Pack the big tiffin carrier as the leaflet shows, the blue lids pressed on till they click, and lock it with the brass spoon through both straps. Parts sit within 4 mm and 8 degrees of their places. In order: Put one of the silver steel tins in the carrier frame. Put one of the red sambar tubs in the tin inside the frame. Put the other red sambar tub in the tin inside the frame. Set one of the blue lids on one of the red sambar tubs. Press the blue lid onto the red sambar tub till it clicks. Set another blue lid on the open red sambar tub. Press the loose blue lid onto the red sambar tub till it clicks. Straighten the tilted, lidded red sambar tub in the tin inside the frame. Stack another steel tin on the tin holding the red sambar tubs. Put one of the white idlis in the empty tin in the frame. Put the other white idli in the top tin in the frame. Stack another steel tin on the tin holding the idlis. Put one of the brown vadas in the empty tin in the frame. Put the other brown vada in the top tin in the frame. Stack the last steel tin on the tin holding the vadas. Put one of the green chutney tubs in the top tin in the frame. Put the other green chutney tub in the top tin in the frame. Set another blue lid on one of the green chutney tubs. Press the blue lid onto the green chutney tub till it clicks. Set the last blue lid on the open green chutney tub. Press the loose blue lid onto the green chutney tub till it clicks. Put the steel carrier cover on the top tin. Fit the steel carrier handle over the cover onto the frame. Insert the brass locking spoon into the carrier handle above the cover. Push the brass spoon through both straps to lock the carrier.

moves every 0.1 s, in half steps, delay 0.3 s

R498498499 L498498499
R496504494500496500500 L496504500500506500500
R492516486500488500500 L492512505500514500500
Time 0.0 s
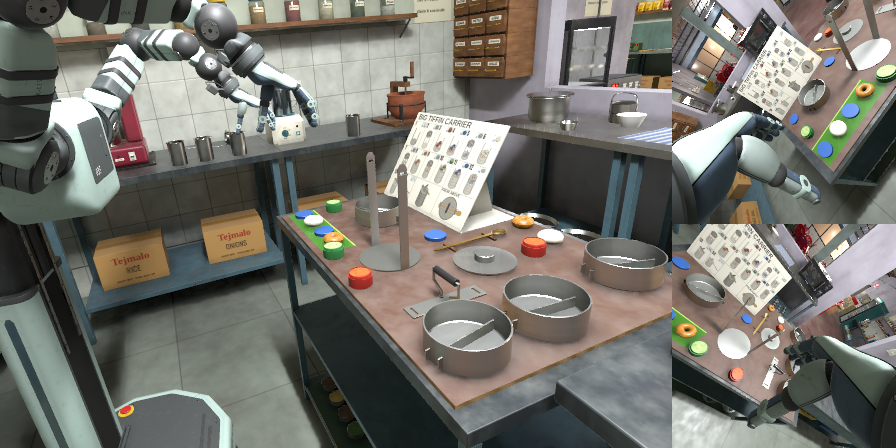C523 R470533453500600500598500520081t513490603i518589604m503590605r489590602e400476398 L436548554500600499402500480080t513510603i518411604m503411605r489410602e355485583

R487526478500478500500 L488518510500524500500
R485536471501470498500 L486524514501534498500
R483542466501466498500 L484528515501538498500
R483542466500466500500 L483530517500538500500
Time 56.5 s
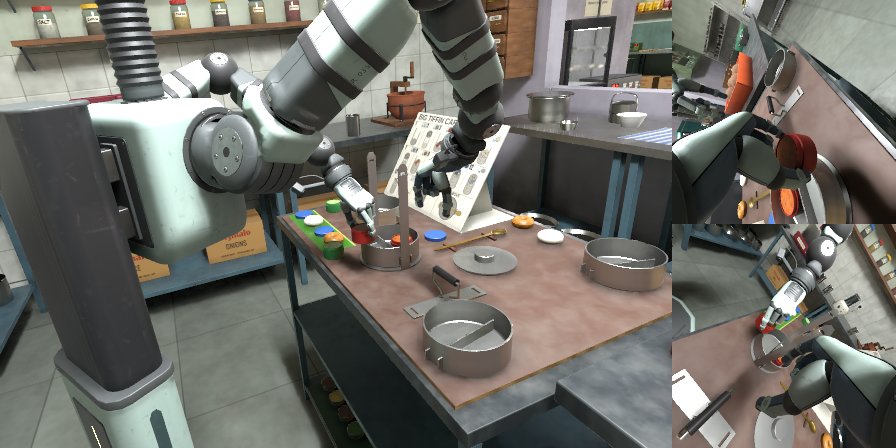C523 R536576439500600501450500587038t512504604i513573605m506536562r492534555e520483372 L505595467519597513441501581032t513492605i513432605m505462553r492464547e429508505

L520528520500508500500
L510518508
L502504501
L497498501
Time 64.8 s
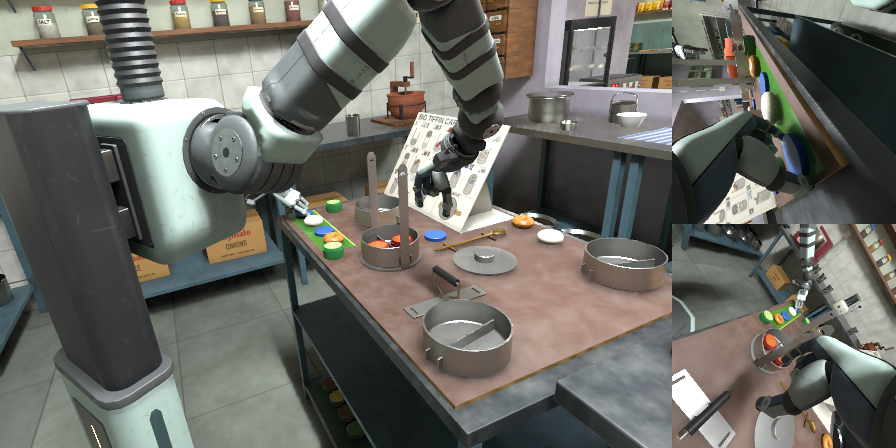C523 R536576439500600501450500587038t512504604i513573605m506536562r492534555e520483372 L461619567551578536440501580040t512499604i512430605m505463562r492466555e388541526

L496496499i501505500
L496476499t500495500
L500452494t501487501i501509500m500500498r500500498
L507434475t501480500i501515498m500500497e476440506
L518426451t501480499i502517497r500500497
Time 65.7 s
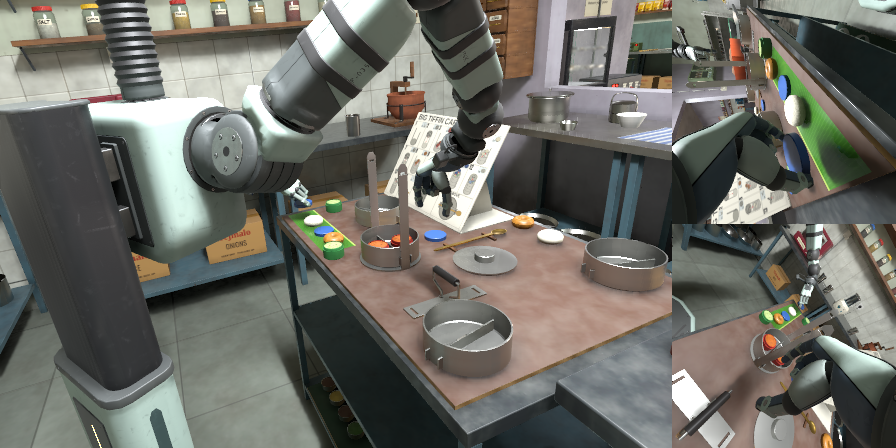C523 R536576439500600500450500587038t512504604i513573605m506536562r492534555e520483372 L464607562551578536440501580036t513497605i512433605m505463559r492466553e383527527

L544486401
L542492398m500500498r500500498e525490497
L538494399
L536494398
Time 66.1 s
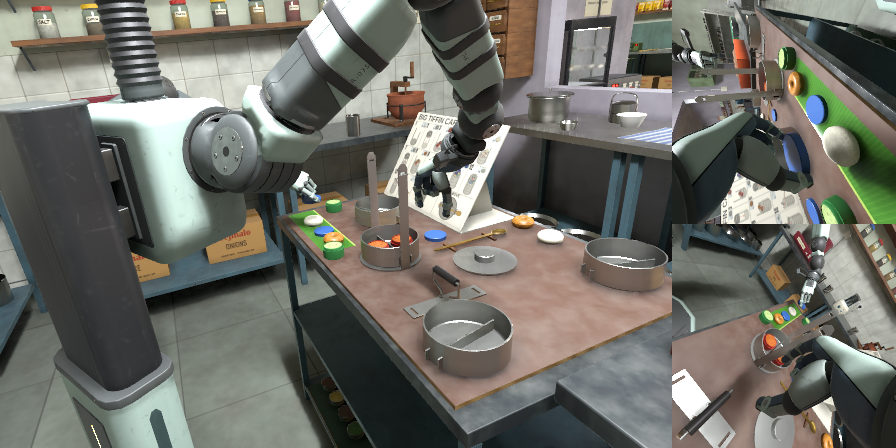C523 R536576439500600500450500587038t512504604i513573605m506536562r492534555e520483372 L471599545549579537439501579036t513497605i513433605m505463557r492466551e384516525

L534490398m500499498r500499498
L532490397
L534488398499498497500
L540488400
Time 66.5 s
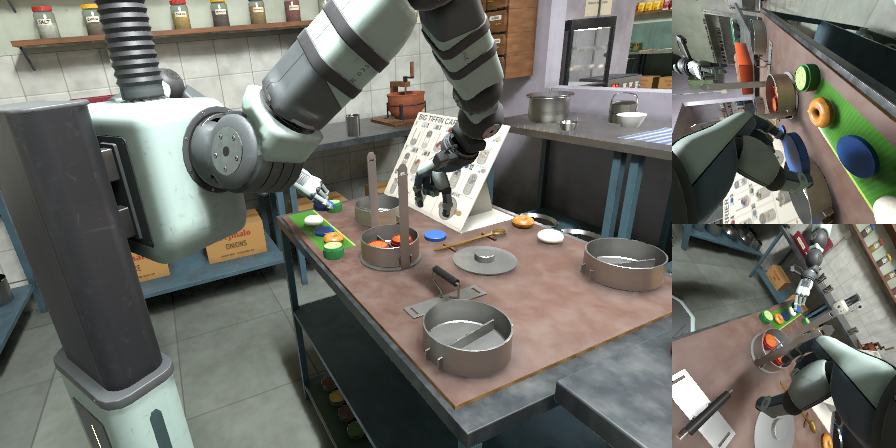C523 R536576439500600500450500587038t512504604i513573605m506536562r492534555e520483372 L482597520549579537439501579036t513497605i513433605m505463554r492466549e391513524

L555496412t502482499r500499500e578500474
L569502424500500500500e587512468
L585510440e589522463
L593516456500498500500e586528458
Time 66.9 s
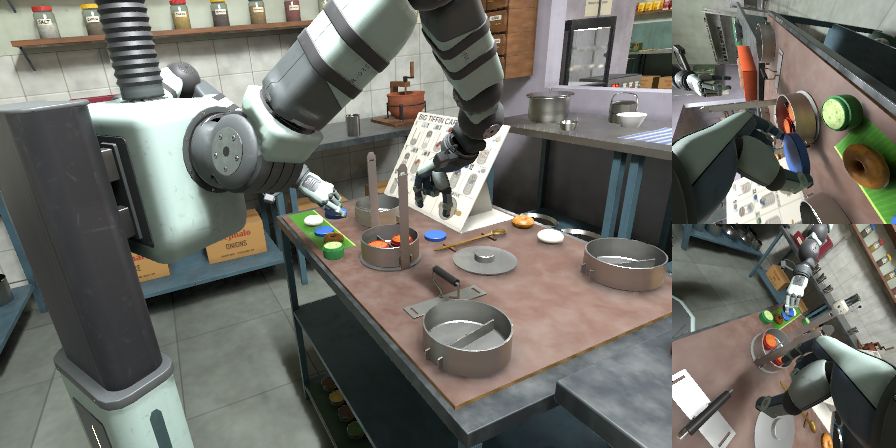C523 R536576439500600500450500587038t512504604i513573605m506536562r492534555e520483372 L490595497550579537438502579036t513497605i513433605m505462553r492465547e403510521

L597522475e581540456
L596524489e573546455
L579522500e555542461
L557516508e537534471
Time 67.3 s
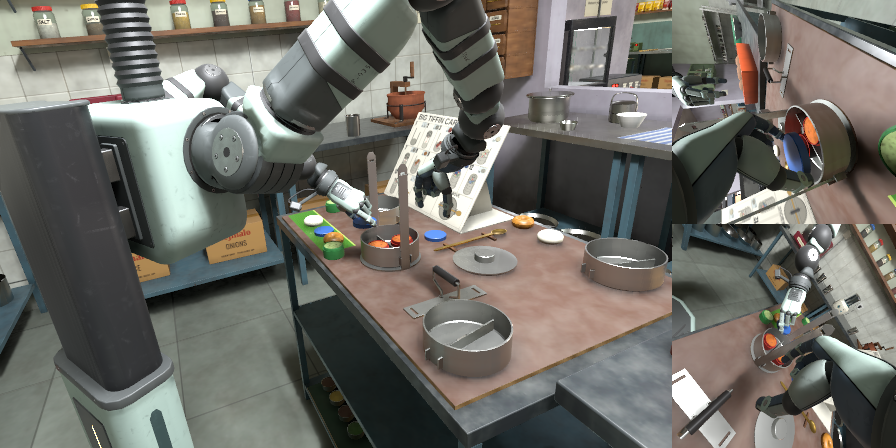C523 R537576439500600500450500587038t512504604i513573605m506536562r492534555e520483372 L506597485549579537438502579036t514497605i513433605m505462553r492464547e422514513

L527508508e518522486
Le506510496
hold
hold
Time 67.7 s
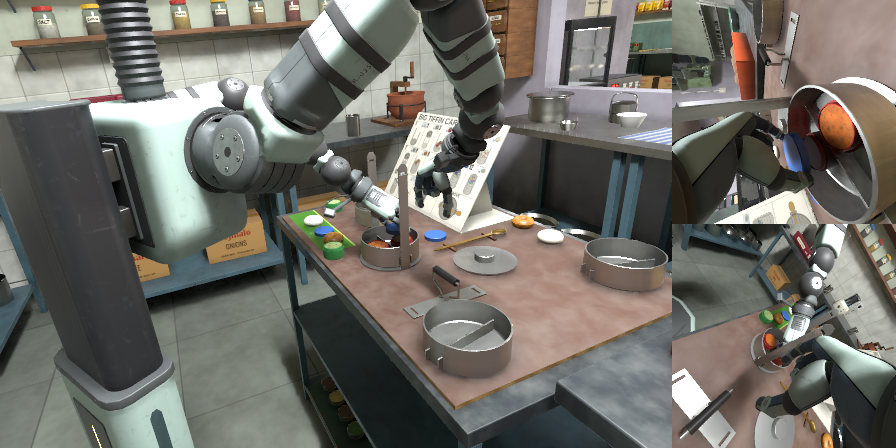C523 R537576439500600500450500587038t512504604i513573605m506536562r492534555e520483372 L526602483549579537438502578036t514497605i513433605m505462553r492464547e435523505

L498498499
hold
L498504499
L497516501501500498500
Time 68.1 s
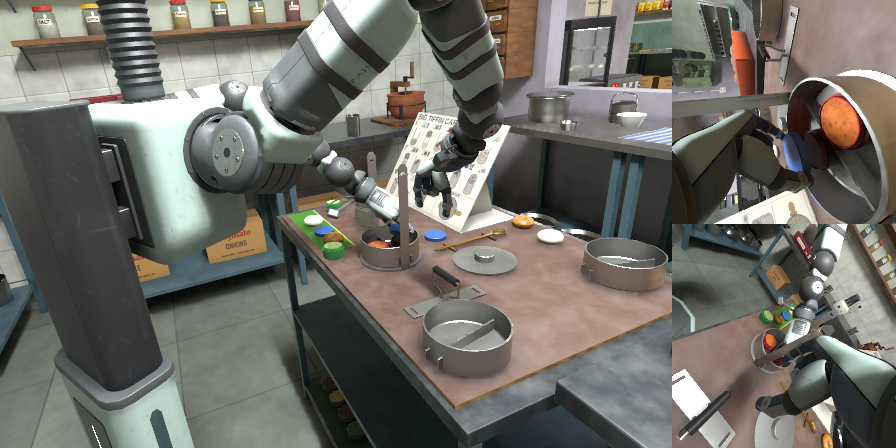C523 R536576439500600501450500587038t512504604i513573605m506536562r492534555e520483372 L528603483549579537438502578036t514497605i513433605m505462553r492464547e435524504

L497522501501500496500
L497520501
L498514499
L498514499
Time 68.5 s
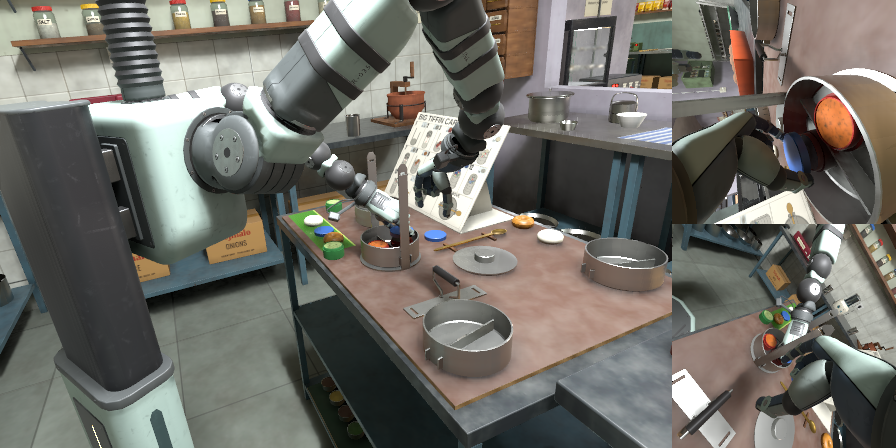C523 R537576439500600501450499587038t512504604i513573605m506536562r492534555e520483372 L528606484549579537438502578036t514497605i513433605m505462553r492464547e435525504

L498510499
L498504499
hold
hold
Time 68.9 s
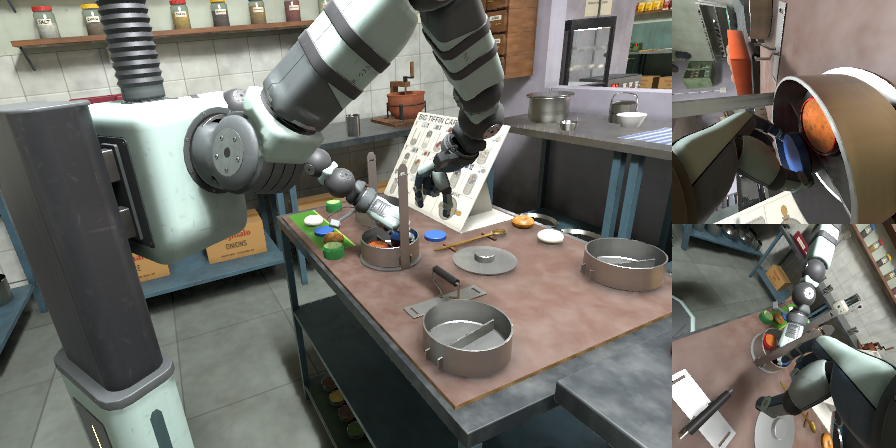C523 R537576439500600501450500587038t512504604i513573605m506536562r492534555e520483372 L528609484550578537438502578036t514497605i513433605m505462553r492464547e436528504

Lt500491500i501509499
Lt501500500i500501500
Lt500501500i500499500
hold
Lt501500500i500499500
Lt500501500i500499500
Lt500504500i500495500
Lt500505500i500491500m500501504r500501504
Lt499502500i500493500m500502506r500502505
Lt499499500m500502506r500502506
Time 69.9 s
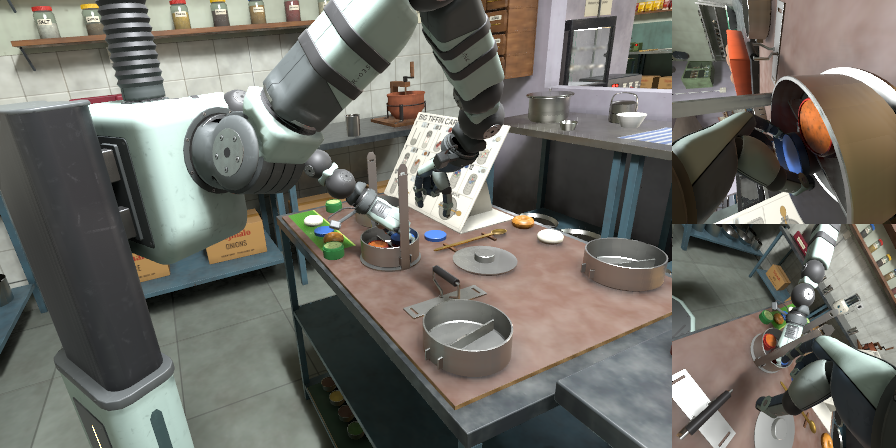C523 R537576439500600500450500587038t512504604i513573605m506536562r492534555e520483372 L529610484550578537438502578040t513499604i513431605m505462553r492464547e436529503

Lt500497500i500497500m500500505r500501504
L498498499t500497500i500496499m500499504r500500503
Lt500497500r500500502
hold
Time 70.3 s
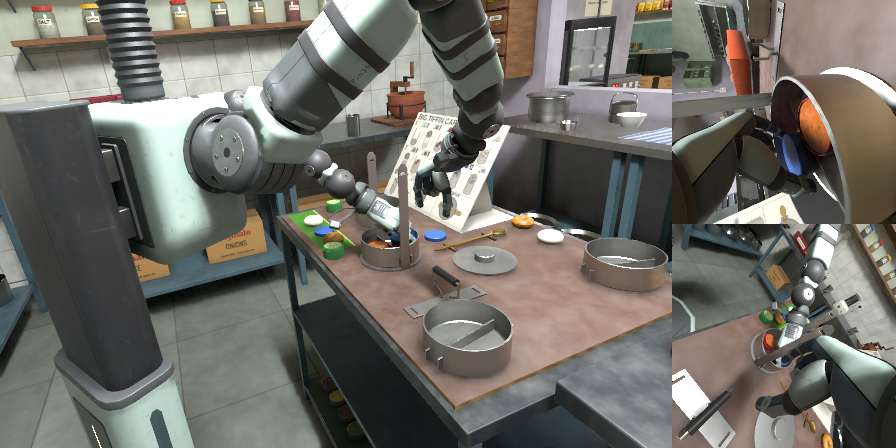C523 R536576439500600500450500587038t512504604i513573605m506536562r492534555e520483372 L528610484550578537438502578045t512502604i513425606m505464559r492466553e436529503

L496488500i500496500m500500501
L490472503i500496500
L492470505497494503500t500496500i499505500
L494484504490482509500t500493500i500511500
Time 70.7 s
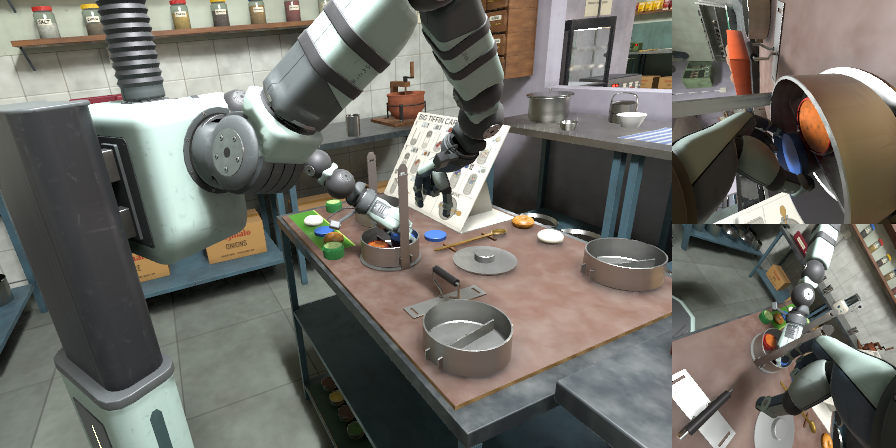C523 R537576439500600501450500587038t512504604i513573605m506536562r492534555e520483372 L528610484550578537438502578043t513499604i513424605m505463562r492466555e436529503

L498494499485474511500t500490500i500513500e501504498
L502496501483472511500t500489500i500511500
L501496503482472513500t500490500i500505500
L500496500484472513500t500496500
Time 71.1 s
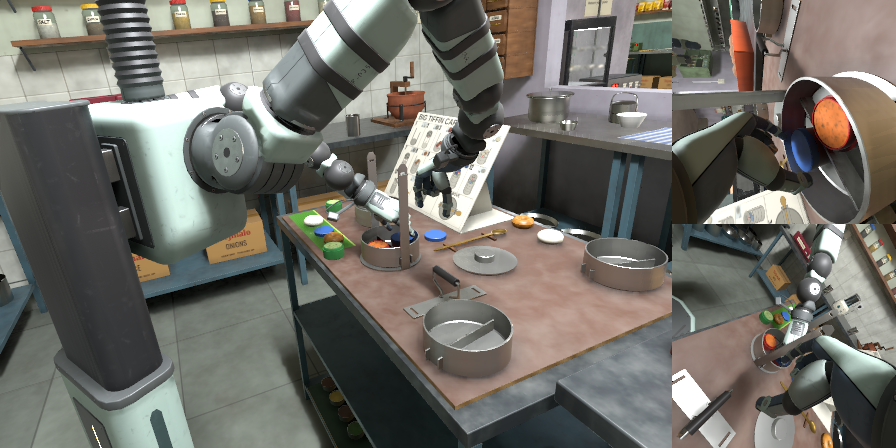C523 R536576439500600501450500587038t512504604i513573605m506536562r492534555e520483372 L527605484544582537431503573035t513495604i513430605m505463563r492466555e435525504

L500496500484472513500t501491499i501512498m500500499r500500499
L500496500482472513500t500502500i500501500m499500500r500500501
L500498500482472513500t500499500i500500501
L499502502484474513500r500500501
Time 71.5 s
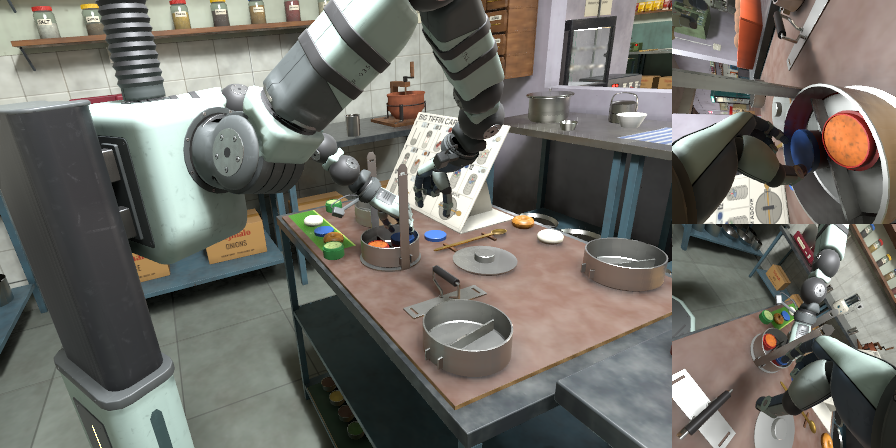C523 R537576439500600500450500587038t512504604i513573605m506536562r492534555e520483372 L527605485529589534418505558022t512485604i513437605m505463563r492466555e437525503

L499504502488480508500t500499500i500499500
L498500499494490504500
L498498499
hold
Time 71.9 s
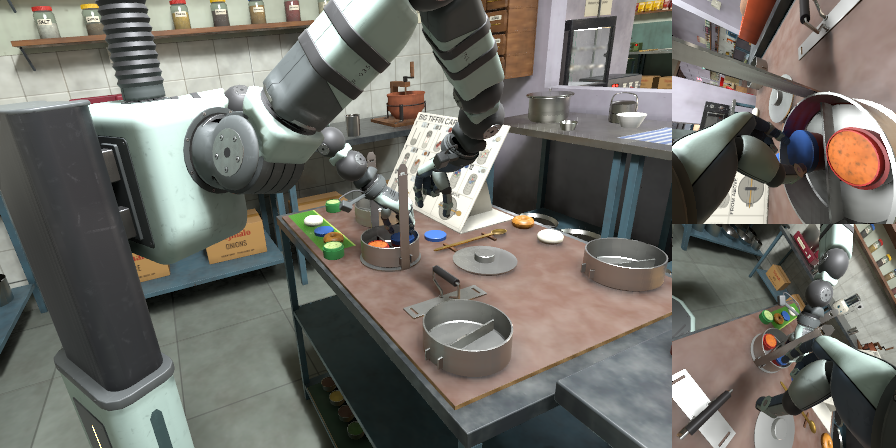C523 R537576439500600501450500587038t512504604i513573605m506536562r492534555e520483372 L528606485512596526407502537020t513483604i513439606m505463562r492466556e439526500

hold
hold
hold
L496498500
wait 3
L497504501
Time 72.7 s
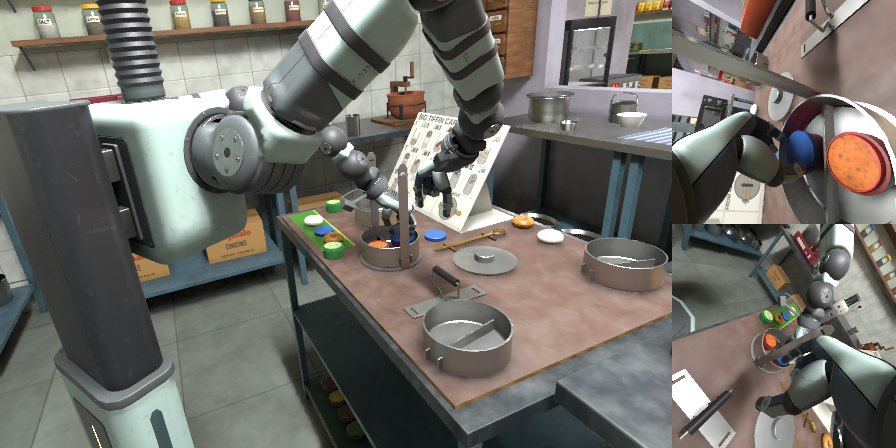C523 R537576439500600501450500587038t512504604i513573605m506536562r492534555e520483372 L528606485510596525406501535019t513483604i513439605m505463562r492466556e440527499

L497508501
L498512499
L496516499
L496522500t500498500
L496526500
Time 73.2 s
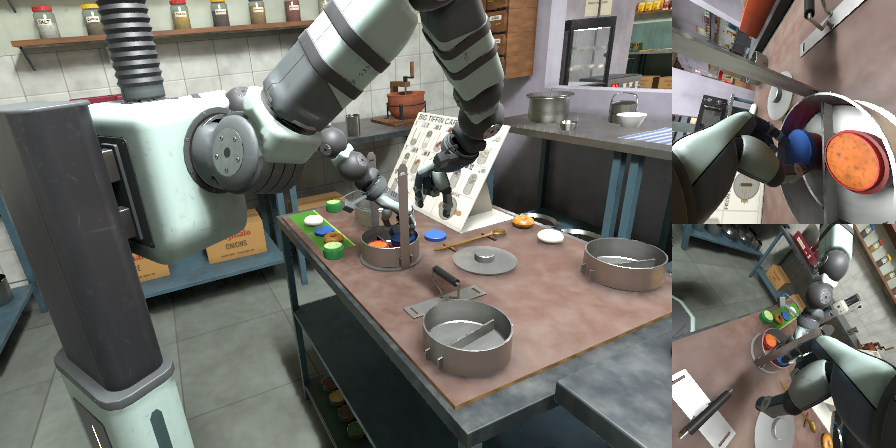C523 R536576439500600501450500587038t512504604i513573605m506536562r492534555e520483372 L528607485511596525406501535019t513483604i513439605m505463562r492466556e440527499

L495526502t501494500i500503500m501500500r500500499
L495522502t501488498i501508499m501500498r500500498
L493514502t502481496i502513497m500500497r500500497
L493504502m500500498
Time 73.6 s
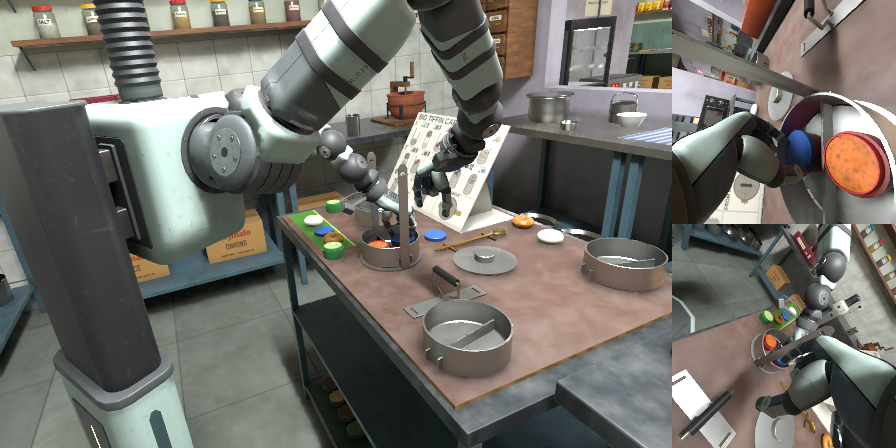C523 R536576438500600501450500587038t512504604i513573605m506536562r492534555e520483373 L528607485512596525406503535020t512485604i513440605m505463562r492466556e440528499

L493492502t502490499i502506500r500500499
L494484498502502501500t500510501i499485503m500500502r500500501
L496482494507512494500t500525501i499470503r500500502e493494508
L493490495512522490500t500525501i499474501r500500502e491500512
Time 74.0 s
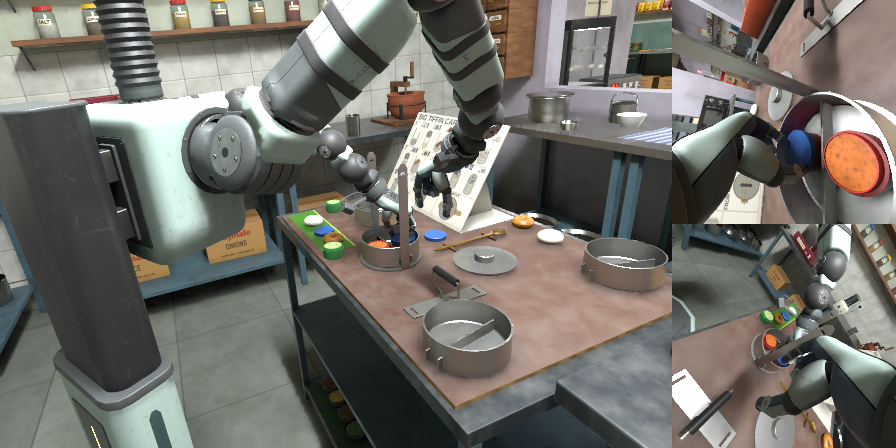C523 R537576439500600501450499587038t512504604i513573605m506536562r492534555e520483373 L528607485511596525406502535012t512480604i513446603m505463560r492466553e440528499

L493500497518526487500m500500501
L494502500518528487500
L494500498516528487500i500496499
R498500499 L496500499516528487500i500496499
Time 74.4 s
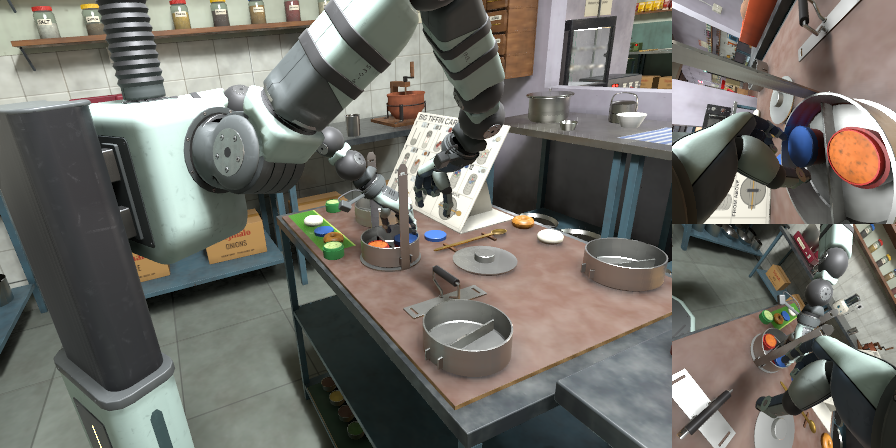C523 R537576439500600501450499587038t512504604i513573605m506536562r492534555e520483372 L527605485517594528410503543039t513495605i513424606m505463562r492466555e438526501

L494500498518528487500
L494500498518528487500
L494502500516528487500t499500500
L494502500515526489500i500501500
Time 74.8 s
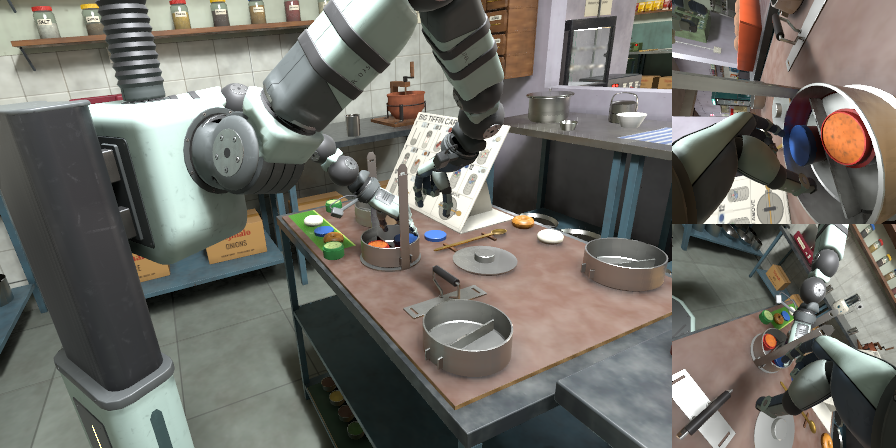C523 R537576439500600500450500587038t512504604i513573605m506536562r492534555e520483372 L527605485533588535421505561047t513502605i513421606m505463562r492466555e436525503

L496500500509516493500i500501500
hold
L496498499501500498500
hold
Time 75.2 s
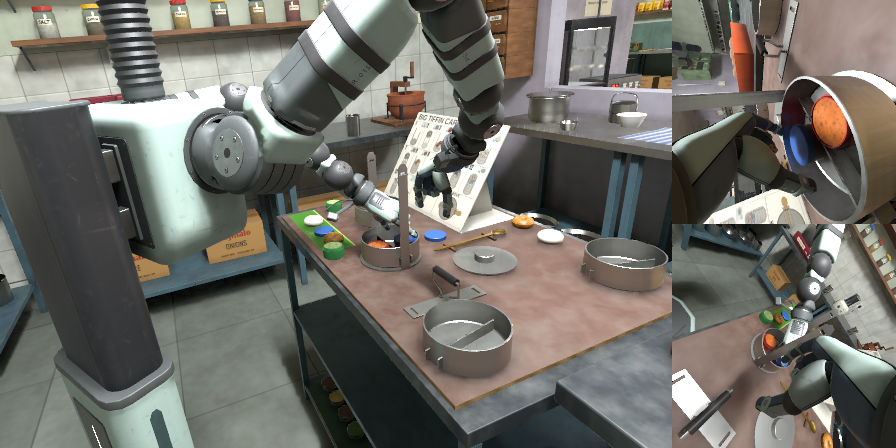C523 R537576439500600501450499587038t512504604i513573605m506536562r492534555e520483372 L527605485547580537434503575048t513502605i513418605m505463562r492466555e435525505

hold
L502504494
L507510488
L507510488
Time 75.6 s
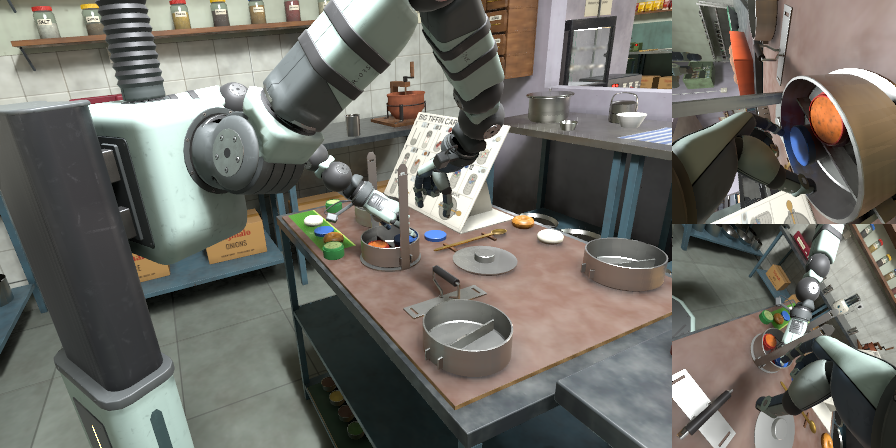C523 R537576439500600501450499587038t512504604i513573605m506536562r492534555e520483372 L527605484550578538438502578048t512502605i513419605m505463562r492466555e435525505

L505512493
L503516497i500496500e505524498
L501516498i500494500
L501510498i499492499
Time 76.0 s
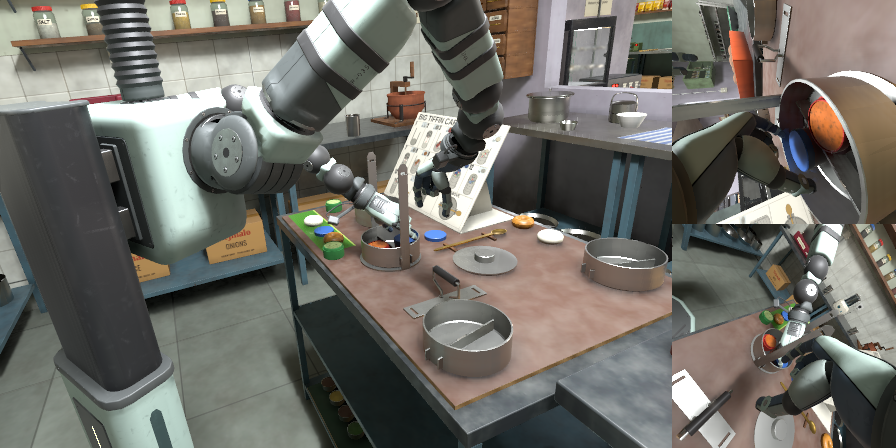C523 R536576439500600501450500587038t512504604i513573605m506536562r492534555e520483372 L528607483550578538438502578046t512502605i513423606m505463562r492466555e436526503

Li499491498
Li499490498
Li500494499
Lt500496500i500499499
